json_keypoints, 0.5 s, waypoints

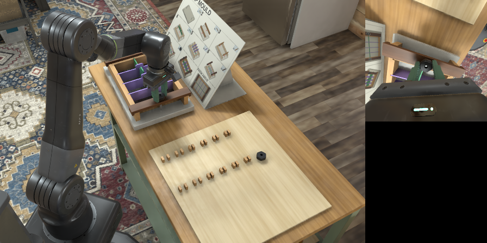R 535 -144 102, 0 0 -100, -92 39 0, 32. Base. Camera -395 -523 1084, 63 20 -75, 30 -96 -1
{"arm": {"points": [535.6, -144.6, 222.1, 559.4, -154.2, 102.0, 511.5, -134.0, 102.2]}, "base": [0.0, 0.0, 0.000]}

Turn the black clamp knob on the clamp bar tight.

{"arm": {"points": [536.3, -145.0, 221.6, 543.0, -151.9, 101.5, 529.6, -137.0, 101.6]}, "base": [-0.1, -0.1, 0.000]}
